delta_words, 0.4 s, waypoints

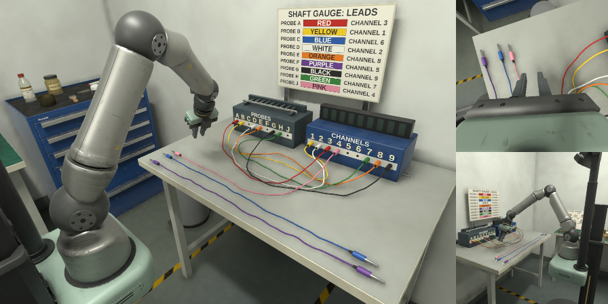R -147 449 1000, -27 87 42, 84 0 54, 22. Base. Camera 557, -4 47 88, 100 7 0

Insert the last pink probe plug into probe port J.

R left 82 down 14 away 26 ccw 11
